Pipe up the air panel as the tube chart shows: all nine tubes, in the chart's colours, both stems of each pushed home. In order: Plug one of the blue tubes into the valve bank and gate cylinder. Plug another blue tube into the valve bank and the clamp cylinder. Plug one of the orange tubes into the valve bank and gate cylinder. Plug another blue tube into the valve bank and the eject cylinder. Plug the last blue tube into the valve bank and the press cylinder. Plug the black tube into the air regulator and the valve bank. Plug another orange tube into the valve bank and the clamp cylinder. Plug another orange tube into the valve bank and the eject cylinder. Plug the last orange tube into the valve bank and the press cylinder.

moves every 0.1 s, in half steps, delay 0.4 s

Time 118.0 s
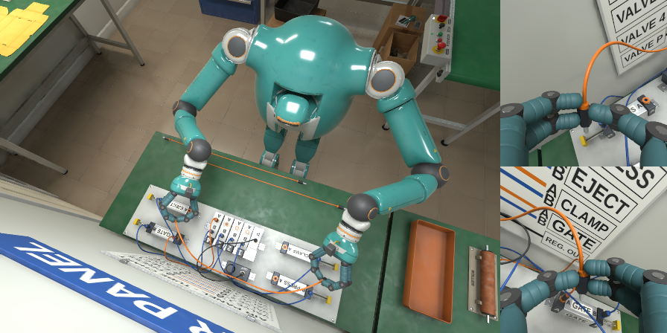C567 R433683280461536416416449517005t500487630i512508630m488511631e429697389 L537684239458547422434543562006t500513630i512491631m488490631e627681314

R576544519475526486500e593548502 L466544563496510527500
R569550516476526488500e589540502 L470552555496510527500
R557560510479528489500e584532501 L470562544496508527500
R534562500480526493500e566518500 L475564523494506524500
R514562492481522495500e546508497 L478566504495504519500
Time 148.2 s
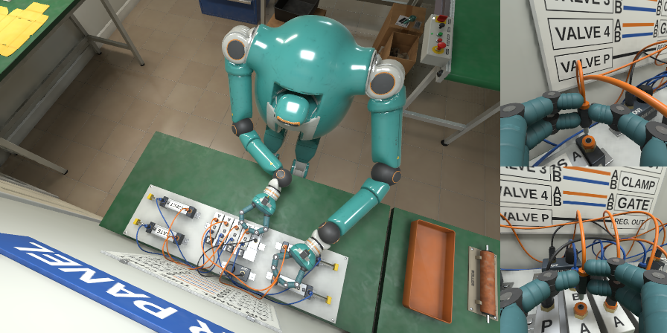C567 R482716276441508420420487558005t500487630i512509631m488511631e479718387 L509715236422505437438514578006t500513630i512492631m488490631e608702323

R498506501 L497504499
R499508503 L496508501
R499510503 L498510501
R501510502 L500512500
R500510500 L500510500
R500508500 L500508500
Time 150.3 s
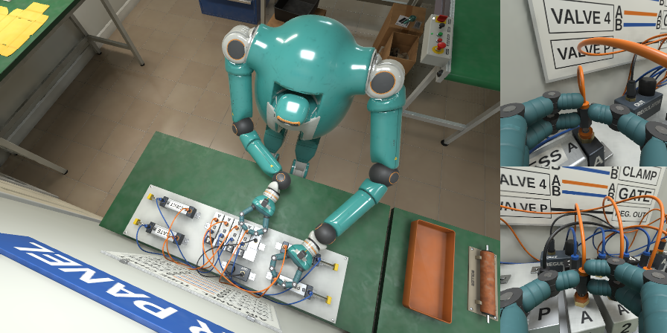C567 R482720276441507420420487558005t500488630i512508631m488511631e480718387 L508720236422504437438514577004t500513630i512493630m488490631e607701322

R497534499 L502534499503500497500
L501534497
R497532499 L501532497
R497522499 L501522497
R497512499 L501512497
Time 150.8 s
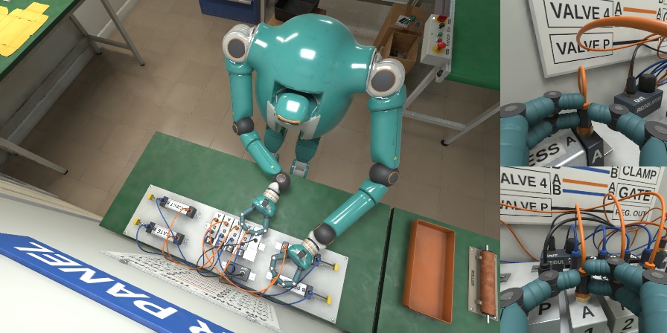C567 R482722276441505419420488558004t500488630i512508631m488511632e480717387 L508721237422503437438514577004t500512630i512493630m488489631e606700321

R497506499 L501506497
R497500499 L501500497
hold
hold
R498504501m500482489 L502502499m500518489
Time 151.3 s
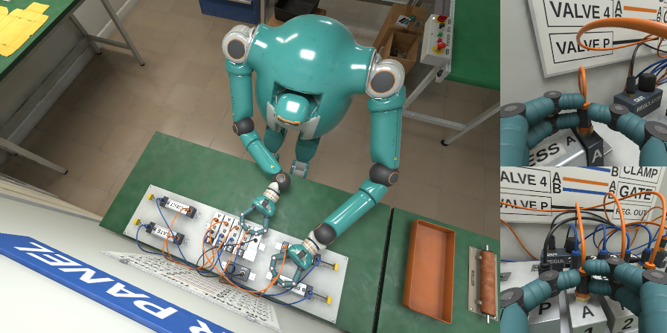C567 R482722276441507420419487558004t500488631i512508631m488511632e480718387 L508721237422505437438513577004t500512630i512493630m488490631e607701322

R500506500t500513490i500491494m500488492 L500506500t500487490i500508494m500512492
R500508500t500501497i500503498m500499497 L500506500502500499500t500498496i500497498m500501497
Rt500493499i500511500m500507499 Lt500507500i500489500m500492499
Rt500491499i500512500m500509499 Lt500509501i500487501m500491500
R501504504t500491500i500511501m500509500 L503504503t500509501i500488501m500490500
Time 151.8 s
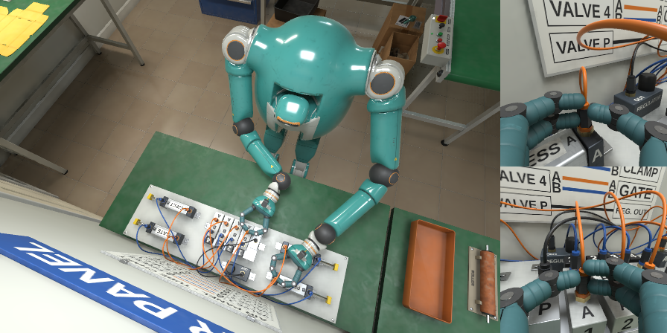C567 R482722276441507420420487558004t500488630i512508631m488511632e480718388 L508721237422505437438514577004t500512630i512493630m488490631e607702322

R514496518501498497500t500496500i500505500m500504500e495506510 L516492513t500504500i500495501m500496500
R524490534502494499500i500501500 L528478523i500499500
R522478541504484500500i500499500 L531452524503504501500i500501500
R516468541507472502500 L527428520505506502500t500499500
R505470535509466501500 L520432518504506500500
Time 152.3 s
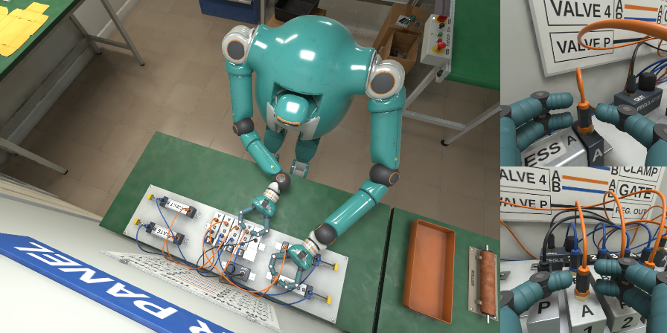C567 R483722278441508419419487558024t500479629i512520630m488520630e480719389 L510720237422506437438513578024t500521630i512480631m488480630e609702323

R491476532509466501500 L518446519504504500500
R466478535508468499500e406492545 L521458522504502500500
R443480542509470496500e387480551 L529470530506500500500
R423486545505478491500e393474561 L535484536506498500500
R412492549504488488500e405472570 L539498539506498500500
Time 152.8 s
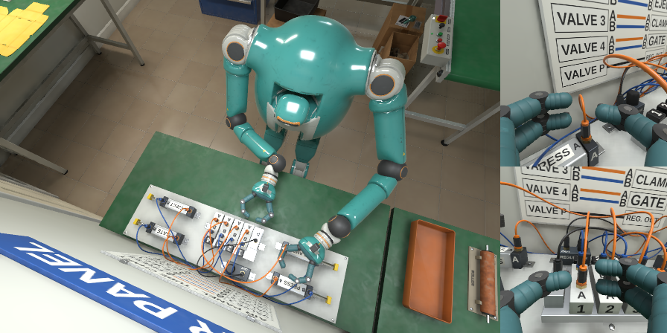C567 R487714287463514408408484535023t500479629i512519630m488520630e468722401 L517704243420507440441510580023t500520630i512481631m488480630e618704328

R408492551502494489500e415466574 L539502539504496500500
R408492549498494490500e424460579 L539502539503494501500
R408494549496494491500e430454583 L537502539503494501500
R406496550495496493500 L539504539503492501500
R408492549493496494500e467460590 L539502539503492501500
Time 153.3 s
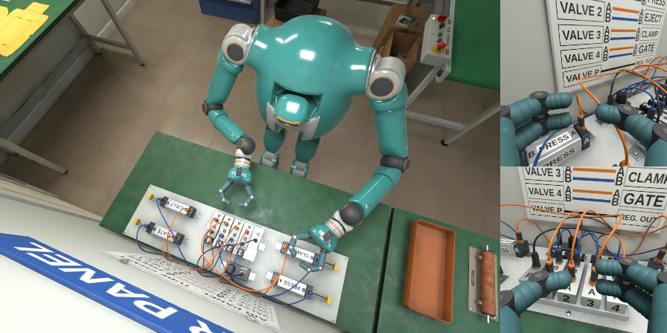C567 R467710300481520404402490517023t500479629i512519630m488520630e440715418 L526700253421511440440506580023t500520630i512481631m488480630e624709339

R409494553494496496500e487468593 L540504542501492502500
R410498557495496498500e495468592 L541508544501490502500
R412500560495498498500e495462586 L543512545501490502500
R415500563496498500500e502462581 L546514546501490502500
R420502566496498500500 L549518548503488501500
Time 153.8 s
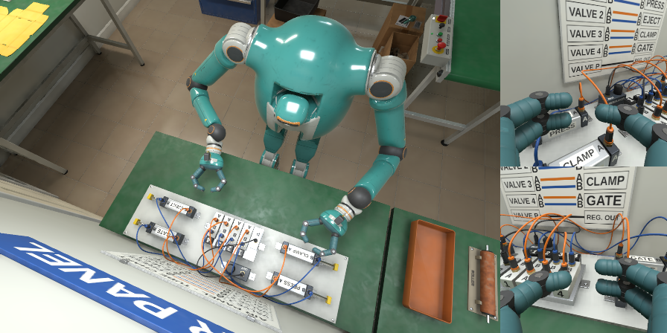C567 R442707314487517402401497512023t500479629i512519630m488520630e428703442 L537700264425511434434504575023t500520630i512481631m488480630e629715354

R425502566496498500500 L548518546503486503500
R433504560496498500500 L543518543501486504500
R445502547496496500500 L535514534501490502500
R458502536497494499500 L525512525503494501500
R477502518499496498500 L514506514
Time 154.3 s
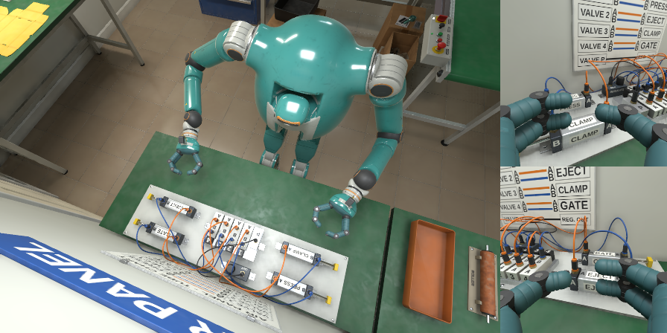C567 R420706331491513401400499509023t500479629i512519630m488520630e427692463 L550704276433511427426502568023t500520630i512481631m488480630e632718376

L504502505500498500500
hold
hold
hold
hold
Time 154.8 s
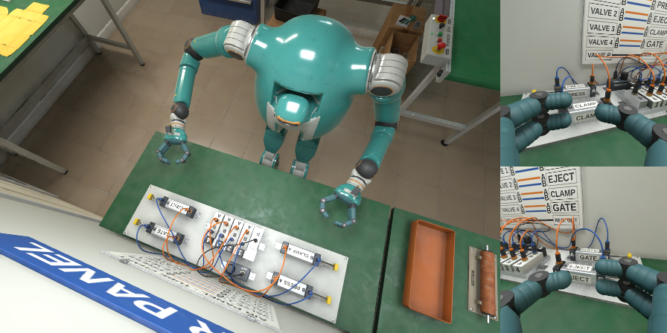C567 R411706339494511401400500506023t500479629i512519630m488520630e427687470 L556706282437511423423500563023t500520630i512481631m488480630e633718387

hold
hold
hold
hold
hold
